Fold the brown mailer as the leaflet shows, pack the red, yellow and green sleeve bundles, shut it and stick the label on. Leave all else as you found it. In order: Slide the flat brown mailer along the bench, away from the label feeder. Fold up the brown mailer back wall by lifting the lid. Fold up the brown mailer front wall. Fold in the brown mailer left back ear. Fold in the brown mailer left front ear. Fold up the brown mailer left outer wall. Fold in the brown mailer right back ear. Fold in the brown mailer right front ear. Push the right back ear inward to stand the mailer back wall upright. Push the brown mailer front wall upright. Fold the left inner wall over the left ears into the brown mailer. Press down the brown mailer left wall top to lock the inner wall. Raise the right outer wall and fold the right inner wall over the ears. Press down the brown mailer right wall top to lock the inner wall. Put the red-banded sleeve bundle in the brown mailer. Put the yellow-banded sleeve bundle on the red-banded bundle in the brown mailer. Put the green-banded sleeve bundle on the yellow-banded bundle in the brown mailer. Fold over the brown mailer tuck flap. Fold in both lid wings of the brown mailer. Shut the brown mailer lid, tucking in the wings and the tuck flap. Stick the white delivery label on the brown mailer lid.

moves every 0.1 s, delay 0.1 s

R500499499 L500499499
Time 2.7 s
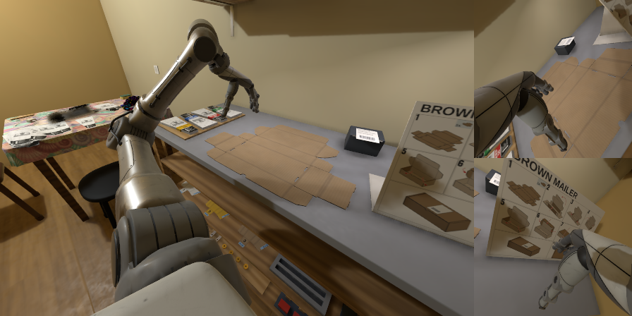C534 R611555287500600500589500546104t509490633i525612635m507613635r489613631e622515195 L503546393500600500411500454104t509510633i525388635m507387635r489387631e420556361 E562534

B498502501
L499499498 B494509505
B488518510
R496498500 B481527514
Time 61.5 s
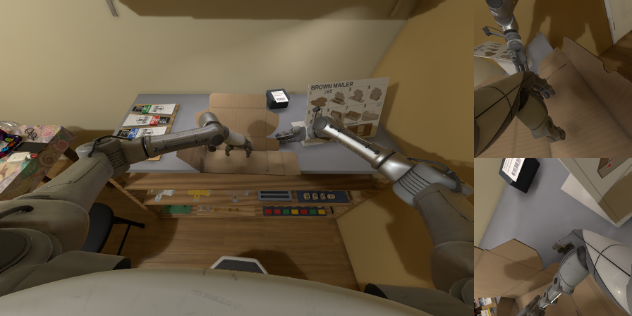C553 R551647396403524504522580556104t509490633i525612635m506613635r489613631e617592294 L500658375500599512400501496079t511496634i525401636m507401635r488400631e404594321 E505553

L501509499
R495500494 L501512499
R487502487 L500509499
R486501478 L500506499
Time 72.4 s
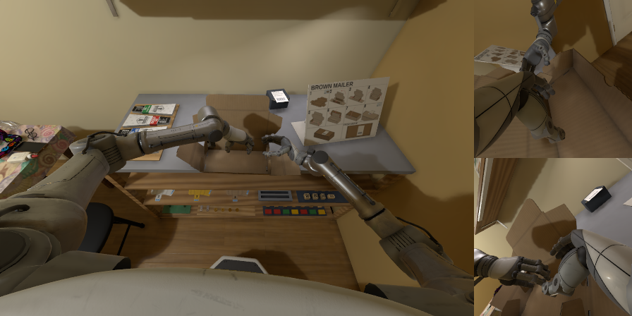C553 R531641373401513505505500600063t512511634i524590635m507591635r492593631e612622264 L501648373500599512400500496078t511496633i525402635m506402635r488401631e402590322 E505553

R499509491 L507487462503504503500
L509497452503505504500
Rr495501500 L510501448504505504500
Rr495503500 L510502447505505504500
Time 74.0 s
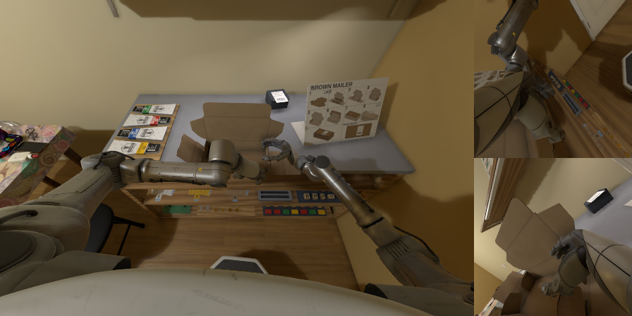C553 R531642369401513506505495600063t512511634i524590635m507591635r489591631e610625260 L509653339491596527401488510079t511496634i525402635m507401635r489401631e403602316 E505553

R500510499502499501500 L500500516
R500509499502499501500 L500499513
R501509499501499501500 L500500507
R501509499500499502500 L500500503
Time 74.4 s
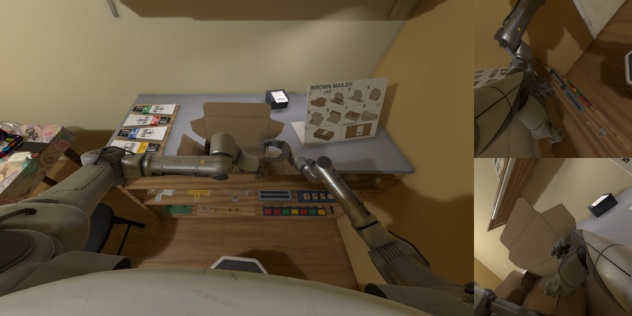C553 R531643369401513506504486599063t512511634i524590635m507591635r488592631e604629258 L509653345491596527401488510079t511496634i525402635m507401635r489400631e404599319 E505553

hold
Rr492501501 Lr498500500
hold
Rr492500501
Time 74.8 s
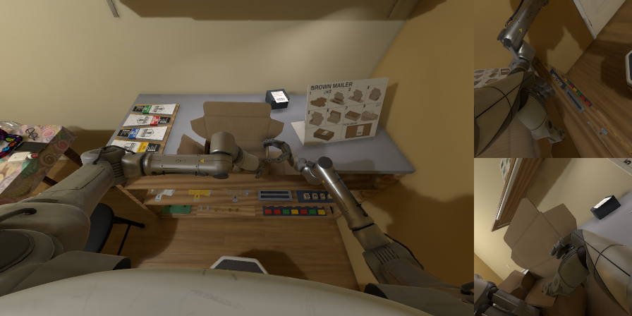C553 R531643369401513505503482598063t512511634i524590635m507591635r488594631e602631258 L509652346491596527401488510079t511496634i525402635m507401635r490400631e404599319 E505553

Rr492499500
Lr498500501
R500507500r493499500
R500508498496500501500r493499500
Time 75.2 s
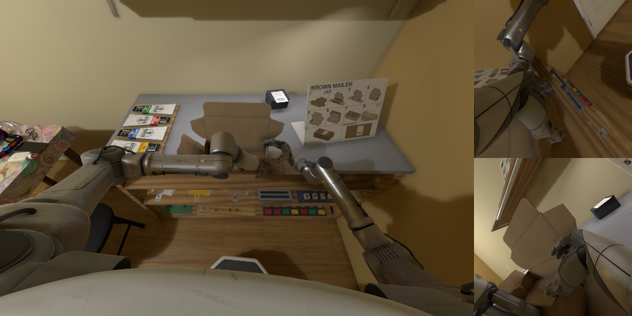C553 R531643369401513505503482598063t512511634i524590635m507591635r488592632e602631258 L509652346491596527401488510079t511496634i525402635m507401635r489401631e404599319 E505553

R500509497499500501500
R501510497502499501500
R501510498503499501500 L498500495t500497500i500505500m500504500r500502500
R501510499503499500500 L494498484t501496500i500507500m500505500r500504499
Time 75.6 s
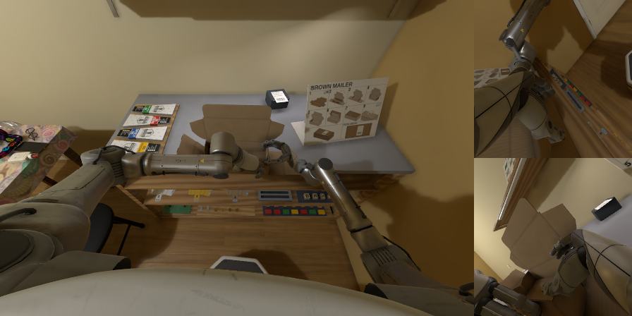C553 R531644368401513506503478598063t512512634i524590635m507591635r488591632e600633256 L509652346491596528401488510079t511496634i525402635m507401635r488401632e404599319 E505553

R501510499502499500500 L489497479500498498500t501496500m500505500
R501511500501500501500t499497500 L485497482500496495500t501496500m500505500r501504500
Rt499495500r498500500 L481498488499494491500t500496500i500503500m500501500r501504500
L476498494499491487500t501487500i499508500m500504500
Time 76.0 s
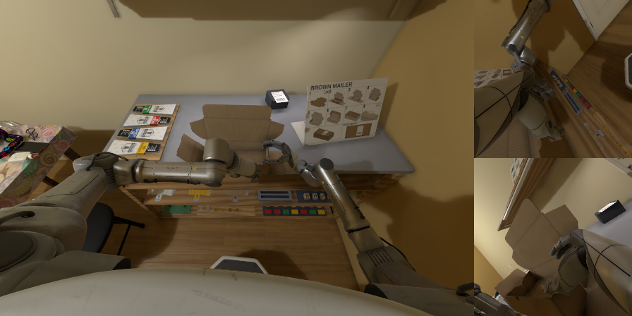C553 R531644367401513506502474597060t513515634i524590635m507591635r485592632e598634256 L505651339494596528401492507068t512492634i525408635m507407635r488405631e398602314 E505553

Rt499494500r499500499 L473499498499489485500t500499500i500500501m500501500
Rt499493500 L473499499499489484500i500498500
L473499499500489484500i500496500
Rt499492499 L473499499500489484500
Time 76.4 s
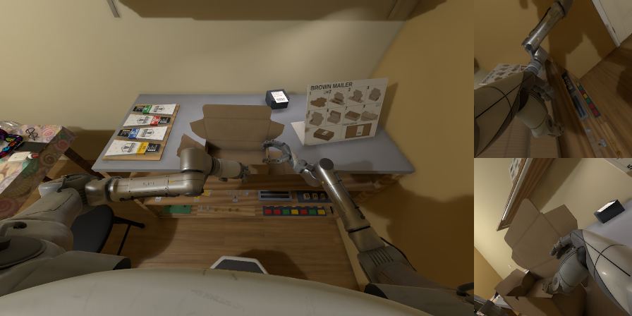C553 R532644368401513506502475597061t513514634i524590635m507591635r486591631e599633257 L495650337510596526401513492061t512487634i525410636m507409635r489408631e383606297 E505553

Rr499500501 L474499499500489484500
Rt499491499 L473500499500488484500
Rr500500501 L473500499499488484500
Rt498490499 L474500499499489484500
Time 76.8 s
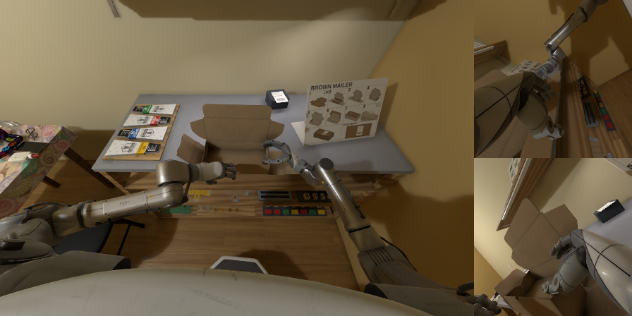C553 R532644368401513506502476597061t513514634i524590635m507591635r487592631e599633257 L483650336530591529411538474064t512490634i525409635m507409635r489408631e370610270 E505553

Rt498489499r501500500 L475501500499489484500
L476502500499488484500
Rt498488500 L476503500499488484500
Rt498488500 L477503500498489484500
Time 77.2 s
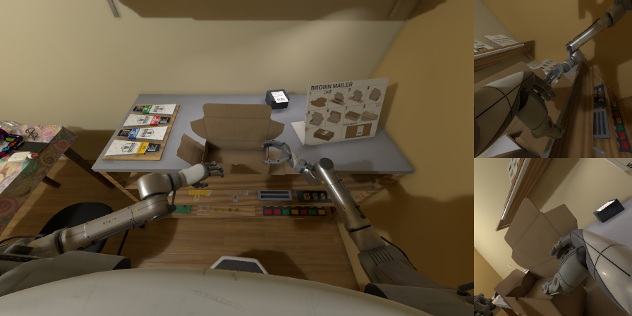C553 R532644368401513506502476597061t513514634i524590635m507591635r489592632e599633257 L472649336546582534428557459064t512490634i525409635m507409635r489408631e367612250 E505553

Rt498487499r499499500 L479504501498490484500
L480505502498490484500
L481506502497490484500
Rt498491499 L482506502496490484500
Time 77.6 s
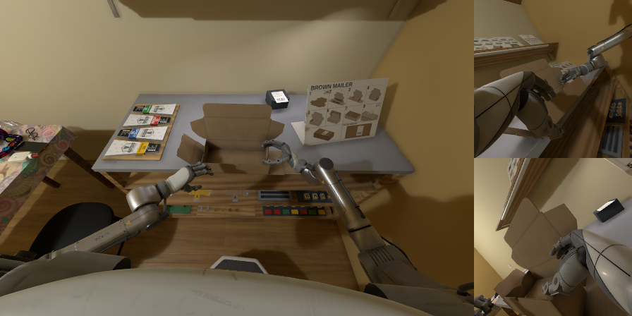C553 R532644368401513506502476597062t512512634i524590635m507591635r489592631e599633257 L464650337558572538448569449064t512490634i525409635m507409635r489408631e368613241 E505553

Rt499502500i500496500m500498500r500499500 L482506502496490484500
Rt500511499i500492499m500496499 L483507502496491484500
Rt500514498i500491499m500495499 L484506503496491484500
Rt500507499i500497500m500498500r499499500 L485506503496491484500
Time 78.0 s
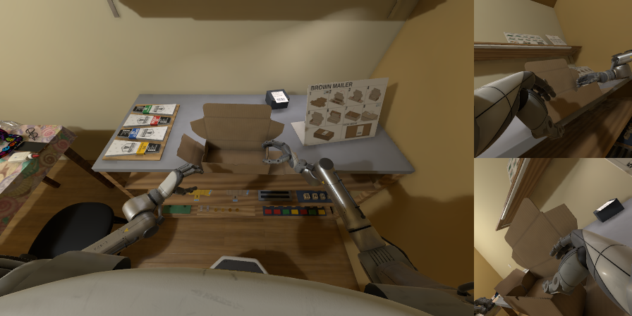C552 R532644368401513505502477597054t513518634i524586635m506589635r489592631e599633257 L456652338568559543473575439064t512490634i525409635m507409635r489409631e370615233 E505553

Rt498497501i500502501 L485506503496491483500
Rt498492501i500505501m500502501 L485506503496491483500
Rt498490501i500504500 L485505503496491484500
Rt498490500i500503500m500502500r499500500 L486504504496491484500
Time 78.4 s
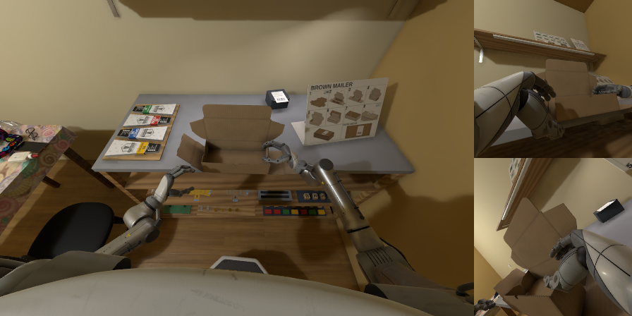C553 R532645368401513506503475597045t514525633i524585636m506588635r490591631e598634256 L449654339575543549501574433064t512490634i525409635m507409635r489409631e374618229 E505553

Ri500503500 L486504504495491483500
Rt498490500 L487503503495491483500
Rm500501500 L487503504496491484500
Rt498490501 L487502505496491484500
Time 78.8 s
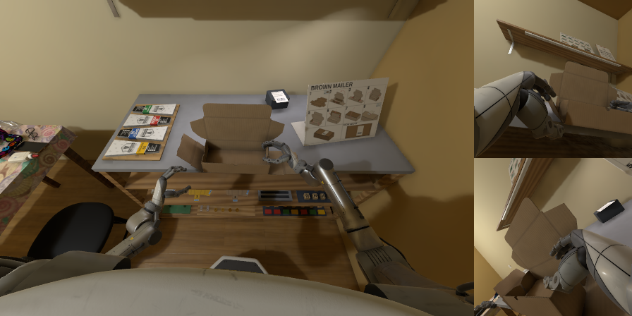C553 R532645368401513506503475597050t514523633i524589635m507589635r490592631e598634256 L442655341577526558531564430064t512490634i525409635m507409635r489409631e380623224 E505553

Ri500501500 L489501508496492486500
Rt498490500 L493500513497494489500
Rt498490500 L499500521498496493500
L504499529
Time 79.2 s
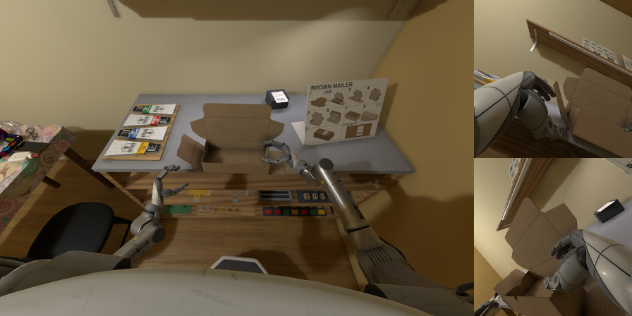C553 R532645368401513506502475597052t514522634i524590635m507590635r490592631e598634257 L438655345575515564549553431064t512490634i525409635m507409635r489409631e384626223 E505553

L507498531
L508498530
L506498523500499500500e507506519
L503499511
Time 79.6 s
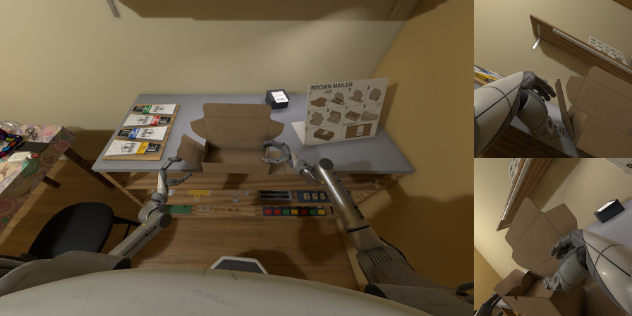C553 R532645368401513506503475597052t514522634i524590635m507590635r490592631e598634256 L440655357575513565551551431064t512490634i525409635m507409635r489409631e389631232 E505553

hold
hold
hold
hold
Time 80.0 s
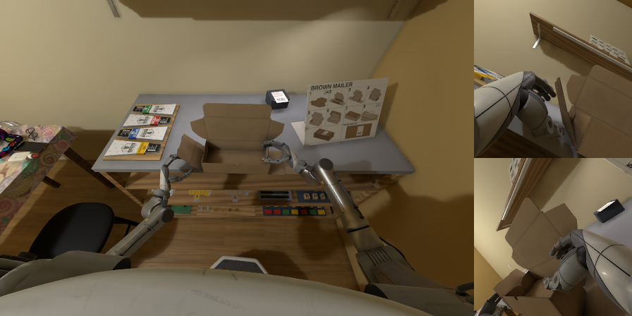C553 R532645368401513506502475597052t514522634i524590635m507590635r490592631e598634256 L441655360574513566552551432064t512490634i525409635m507409635r489409631e390631235 E505553

hold
L502499500
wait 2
L501500500
hold
L501499500501500501500
L503498500504500503500
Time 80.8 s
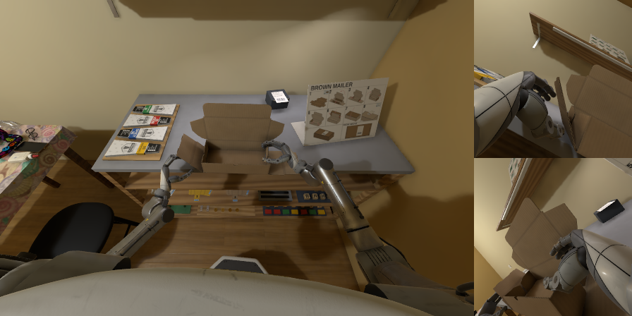C553 R532645368401513506502475597052t514522634i524590635m507590635r490592631e598634256 L441655360574513566552551432064t512490634i525409635m507409635r489409631e390632235 E505553

L506498501508500506500
L508496503511499509500
L509495504514499511500
L510494504515500512500
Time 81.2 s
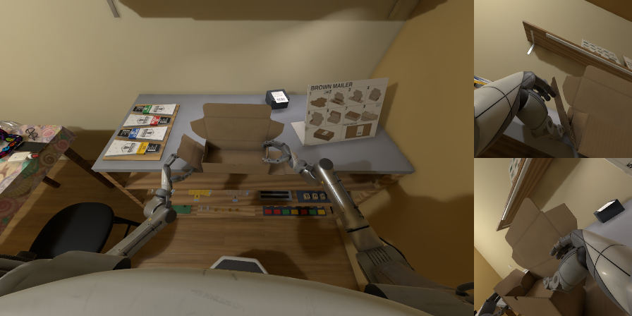C553 R532645368401513506502475597052t514522634i524590635m507590635r490592631e598634256 L443653361572512568546565440064t512490634i525409635m507409635r489409631e391632240 E505553

L509494504515500513500
L508493504515500512500
L508494504514501512500
L508494505513502512500
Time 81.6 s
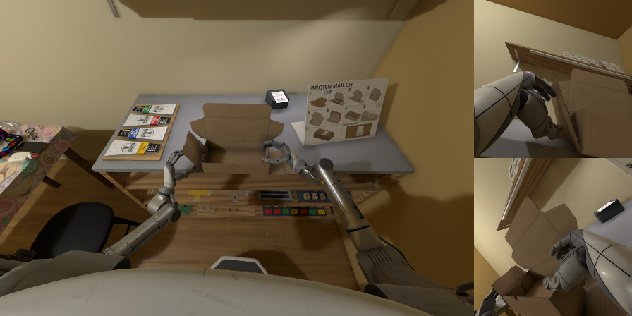C553 R532645368401513506502475597052t514522634i524590635m507590635r490592631e598634256 L446651363570509571534582455064t512490634i525409635m507409635r489409631e391632245 E505553

L507493505513503513500
L506493504514503513500
L507494504514503513500
L507495505513504513500
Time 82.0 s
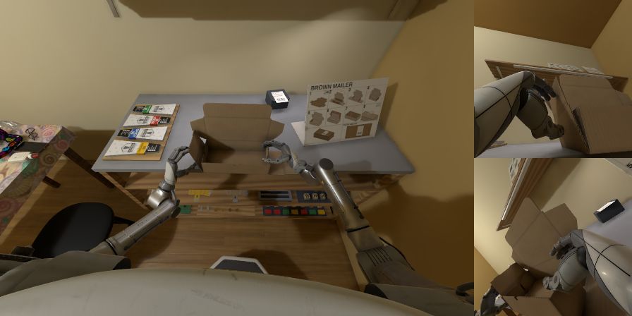C553 R532645368401513506502475597052t514522634i524590635m507590635r490592631e598634256 L449648365571508570516595472064t512490634i525409635m507409635r489409631e390631253 E505553

L507495504512504513500i501499500
L507495503511503513500
L507496503510504512500
L509497503508505513500
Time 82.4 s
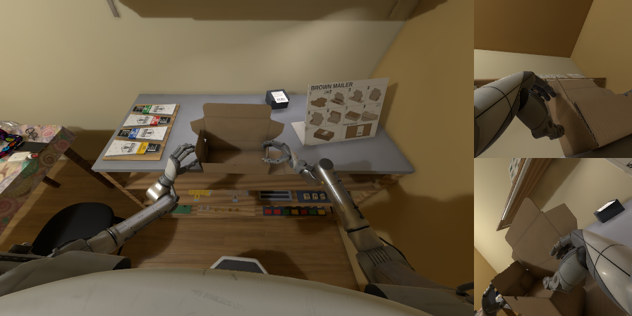C553 R532645368401513506502475597052t514522634i524590635m507590635r490592631e598634256 L452646366572509569496599491065t512490634i525409635m507409635r489409631e388628260 E505553

L511497503506505515500
L514498501503505517500
L515499500500506518500
L513500500497506517500
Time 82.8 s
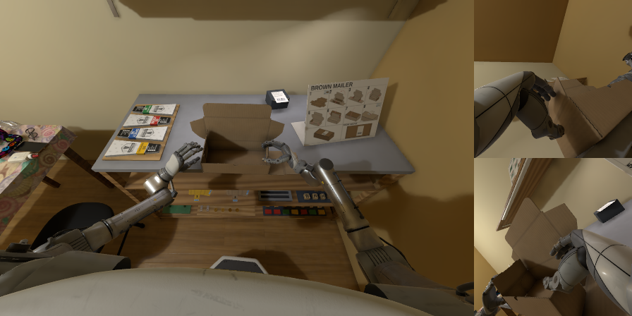C553 R532645368401513506502475597052t514522634i524590635m507590635r490592631e598634256 L456646367574519564475597501065t512490634i525408635m507409635r489409631e384624266 E505553

L511500501496506516500
L510499501496505516500
L509500501496505517500
L508500501496506517500i500501500
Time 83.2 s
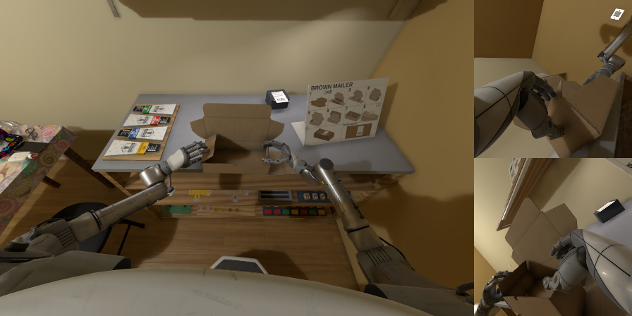C553 R532645368401513506502475597052t514522634i524590635m507590635r490592631e598634256 L461647367572540557452588500065t512490634i525408635m507409635r489409631e376616270 E505553

L507501501496506517500
L507502500496505517500i500501501
L506502500496505517500t500498500m500502500r500502500
L506502500496505517500t501495500i501500500m500505500r500505500
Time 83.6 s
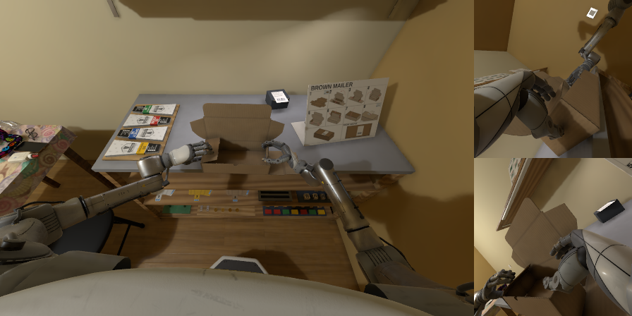C553 R532645368401513506502475597052t514522634i524590635m507590635r490592631e598634256 L463648367563560549431573500065t512490634i525409635m507409635r489409631e370605278 E505553

L505503501496504517500i500498499
L505504501496503516500t501495500m500505500r500505500
L504504501497503516500t501496500i500499500m500504500r500504500
L503505501497502515500t500494500i500505501m500502500r500502500
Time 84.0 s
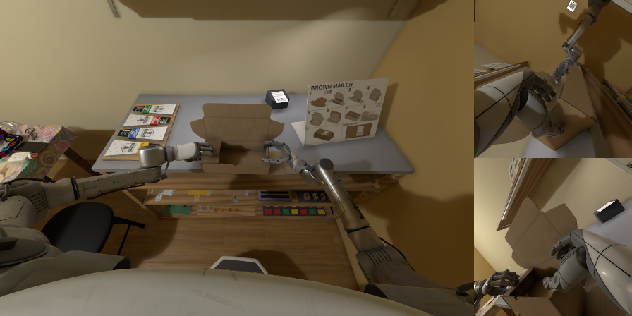C553 R532645367401513506502475597052t514522634i524590635m507590635r490592631e598634256 L465650367549576542416554501059t513485634i524406635m506413635r489414631e367592289 E505553

L502506500497502515500t500494499i500506500
L502506500498502514500t500496500
L501506501499501514500t500495500i500505500m500503500r499501500
L501507501499501514500t500496500m500504500r499503500
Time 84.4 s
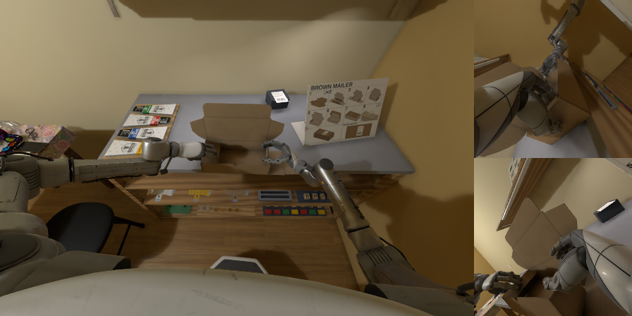C553 R532645367401513506502475597053t514521634i524590635m507590635r490592631e598633256 L465653367533586538406535502051t514480634i524411635m506415635r489416631e367580299 E505553

L501506500499501513500t500495499i500505500m500504500r500504500
L500506500499501513500t500496499i500505500m500504500r500505500
L499506501499501512500t500496500m500504500
L499506501499502510500t500497500i500504500r500503500
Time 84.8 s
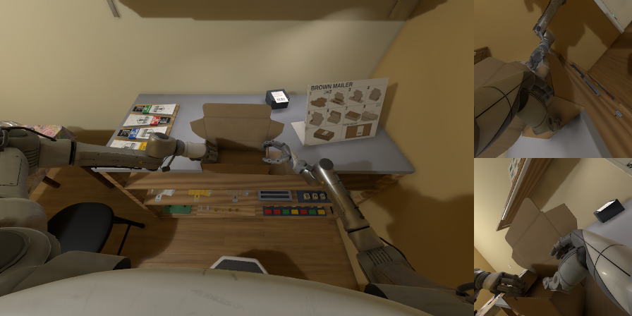C553 R532645367401513506502475597053t514521634i524590635m507590635r490592631e598633256 L464656367516591538401516503042t514475633i524415635m506419635r489420631e371568309 E505553

R500508499501499501500 L499505501499503508500t500497500i500503500m500503500r500503500
L498503502499503506500t500497500i500504500m500504500r500503500
L497502503498503503500t500497500r500503500
R500508500 L496502503497504501500t500497500i500504500m500504500
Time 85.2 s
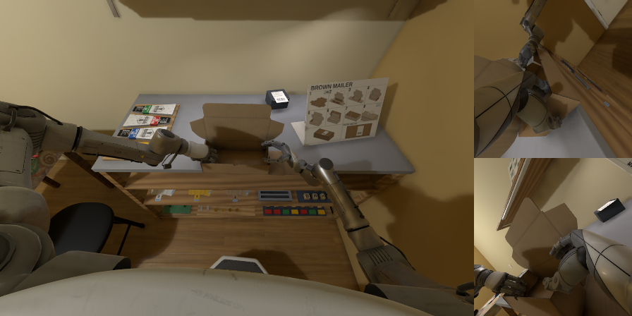C553 R531645367401513505502476597053t514521634i524590635m507590635r490592631e598633256 L463658368506593537400504506036t515472633i524418635m506422635r489424631e376560317 E505553

L496500503497505499500t500496499i500504499m500504499r500503500
L496500503497505497500t500495499i500505499m500505499
L496500504497505496500t500495499i500506499m500505499r500503500
L495500504496505496500t500495499m500505499
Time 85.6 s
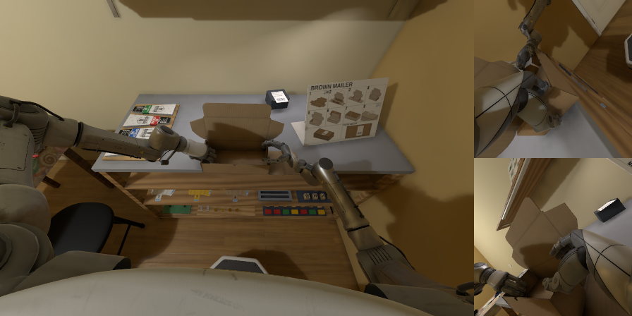C553 R531645368401513505502476597054t514520634i524590635m507590635r490592631e598633257 L461659369510594532401506513028t516467633i524421635m506424635r489427631e377559318 E505553

L495499504496505496500t500495499i500506499m500505499
L497498502496504494500t500494499i500506499m500505499r500502500
L498498501496503492500t500494499i500506499m500505499
L498499501496503490500t500494498i499506499m500505499r500502500e500511498
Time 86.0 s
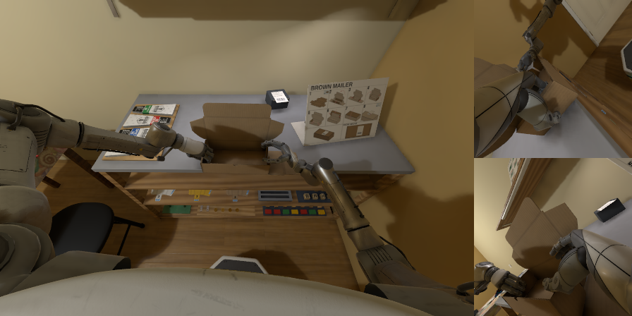C553 R531645368401513505502476597054t513520634i524590635m507590635r490592631e598633257 L460658370518595526403514519018t517461632i525426635m506428635r489429631e378561317 E505553

L498500501496503490500t500494498i499507499m500505499r500502500
L499500501496503493500t499494498i499507499m500505499r500503500
L499499501497502496500t499494499i500507499m500505499
R501509499 L501499500500501500500t499493498i500506498m500505499r500503500
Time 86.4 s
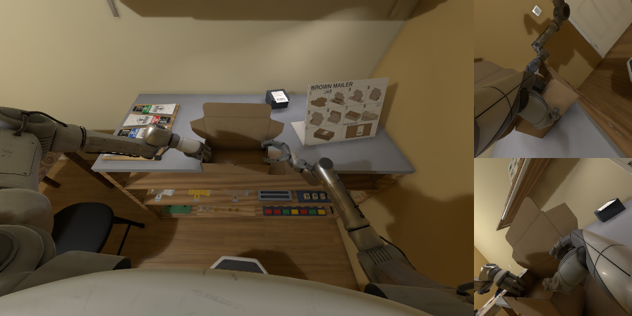C553 R531645368401513505502476597054t513519634i524590635m507590635r490592631e599633257 L459658370531593519406527523007t518455630i524431634m506433634r489432631e378565317 E505553

L501500500502500503500t499492497i500507498m500505499
L501499500502500503500t500490496i499509497m500506498r500503500
Lt500489496m500506498
Lt500488495i499510497m500507498
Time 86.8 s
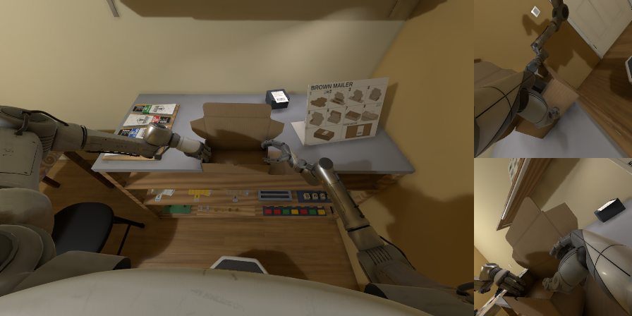C553 R531645368401513505502476597054t513520634i524590635m507590635r490592631e598633257 L459658370530593520406525524005t518454630i525432634m507434635r489435631e378565317 E505553

Lt500487495i499510497r500503499
R501508499 Lt500486494i499511497m499508497r500504499
R501506500497500501500 Lt501484493i499512496
R500504501493501502500 Lt501482492i499513496m499509497
R500501501490502502500 Lt501481492i498513496r500504499
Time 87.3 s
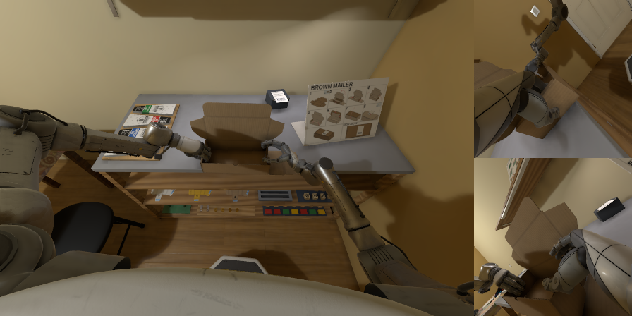C553 R531645368401514505502478598055t513519634i524590635m507590635r491592631e600632257 L459658370530593520406525524004t518454631i525433634m506435635r489436631e378564317 E505553

R500497501488502502500e523484507 Lt501480491i498514496
R500491501489501502500t500498500r498499500 Lt501484493i498512496
R499487500493500501500t500501500i500499500m500499500r496498500 Lt501481491i499514495m500509496r500505498
R493485499497500497500t500501500r498497500 Lt502477489i499516494m500510496
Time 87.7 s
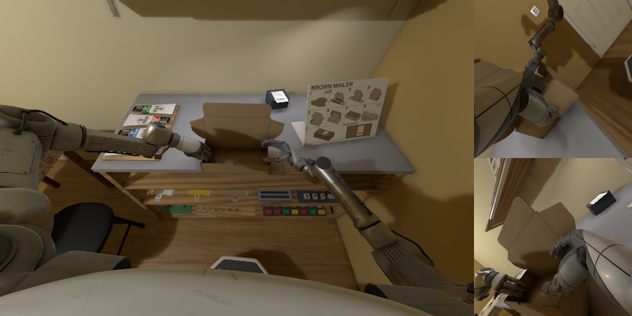C553 R531643368401513505504492600062t512512634i524590635m507590635r491592631e608627258 L459658370530593520406525524003t518454631i524433635m506435635r488436632e378564316 E505553

R486485497501500492500t500501500m500499500r498498500e524474518 Lt502476488
R482488495503499490500e521473521 Lt502474487i498518493m500512495
R479490493504498489500e503492511 Lt501480491i498514495m500510496r500504499
R477491493505498489500 Lt501483493i498512496m500509497r500503499
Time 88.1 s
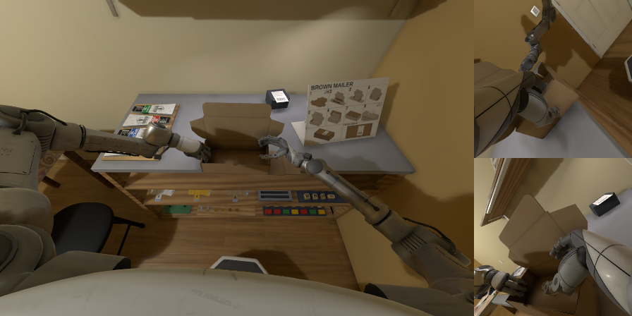C553 R526638367403522505503492600060t512513634i524589635m507589635r488589631e618616264 L459658369530593520406525524003t518454631i525434635m507436635r488437631e377564316 E505553

R476492495508498488500 Lt501479490i498514495m499510496r500504499
R478493497510496487500 Lt502475488i498516494m499511495
R481495498511495488500 Lt502476488
R485497499511496490500 Lt501481491i498513495m499509495
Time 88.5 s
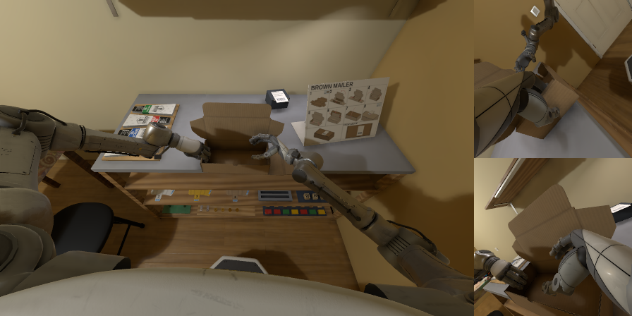C553 R516635365408539504496481598060t512513634i524589636m507589635r488589631e611623264 L459658369530593520406525524003t518454631i525434635m507436636r488437632e378564316 E505553

R488498499511495491500 Lt501478489i498515494m499510495r501505498
R488498499511494491500 Lt502474487i497517494m500511495
R489499500512494491500 Lt502472486i497518493m500512495
R489499501513494491500 Lt502472486
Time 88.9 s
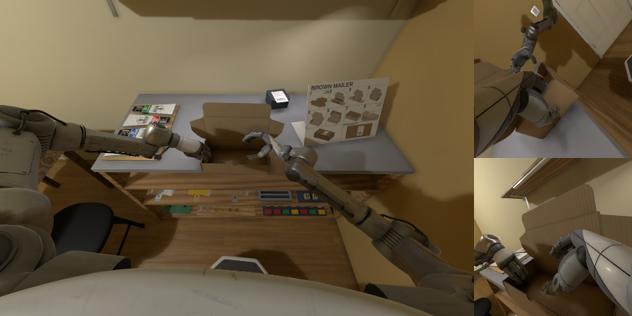C553 R510635366416554505483465592060t512513634i524589636m507589635r488589631e609621270 L459658369530593520406525524003t518454631i524434635m507436635r489437632e378564316 E505553

R489499501514493491500 Lt502473486
R489499500514492491500 Lt502473486i499518493
R489499500514492491500 Lt502474486
R489499501515492491500 Lt502474486
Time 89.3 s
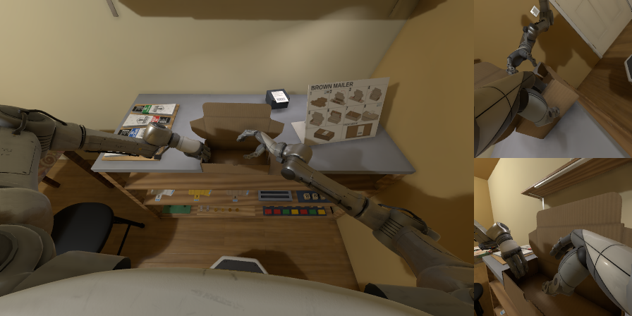C553 R506635366422562508470452582060t512513634i524589636m507589635r488589631e610617275 L459658369530593519406525524003t518454631i523434635m507436636r489437632e378564316 E505553

R489500501515492490500 Lt502474486i498517493
R489500500515493490500 Lt502474486
R489500500515493491500 Lt502475487
R489500500514492491500 Lt502475487
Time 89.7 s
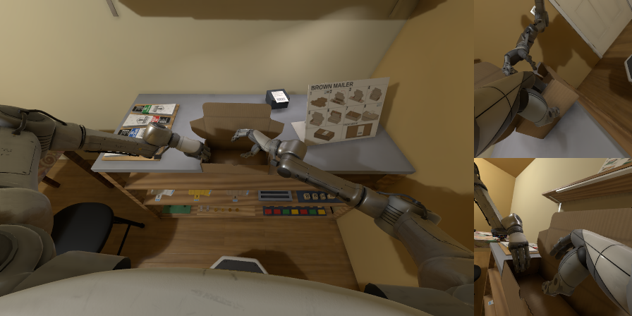C553 R501636367431571514453441566060t512513634i524589636m507589635r488589631e610612282 L459658369530593519406525524003t518454631i524434635m507436635r489437632e378564316 E505553

R489499501513492490500 Lt502474487
R489500501513492490500 Lt502474486
R488500501512492491500 Lt502474486
R489500501510493491500 Lt502474486m499512494
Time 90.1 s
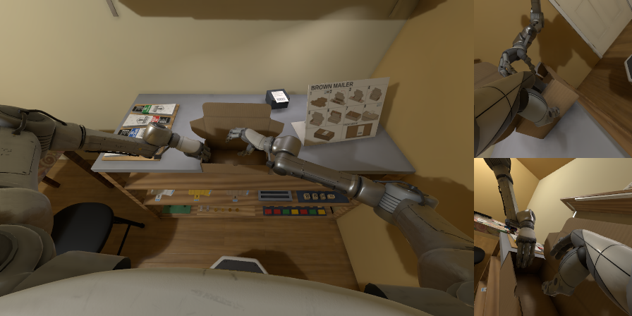C553 R496636368440577522437438547060t512513634i524589636m507589635r488589631e609606290 L459658369530593519406525524003t518454631i523434635m507436636r489437632e378564316 E505553

R489500502508493491500 Lt502474486
R488501503507493491500 Lt502474486
R484501505506491489500 Lt502474486
R480502506504490486500 Lt502474486
